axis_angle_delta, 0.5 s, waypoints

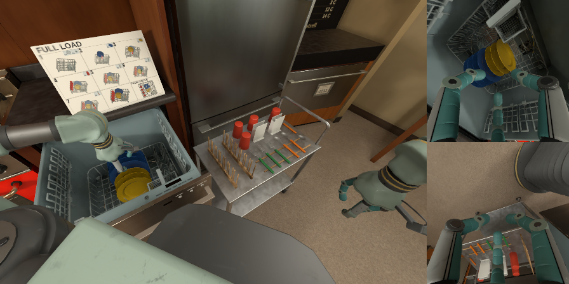R 401 -289 441, 0 0 -100, 0 100 0, 34, tips 0 -25 146, 22 12 146, -21 12 147. L 324 500 387, 14 15 -98, -66 -72 -21, 53, tips 0 36 147, 29 -17 147, -29 -17 147. Base. Head 20 48. Camera 97 28 918, 63 23 -74, 34 -94 0

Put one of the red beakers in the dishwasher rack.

right position: 0.1 0.0 -0.1; gripper: 3.4; thumb: 0.0 0.0 0.0; index: 0.0 0.0 0.1; middle: 0.0 0.0 0.0
left position: 14.4 -14.1 2.5; rotation: 0.04 -0.07 -1.00 22.0; gripper: 7.3; thumb: 0.0 0.9 0.0; index: 1.0 -0.5 0.0; middle: -1.0 -0.6 0.0
base: 0.0 0.0 0.0
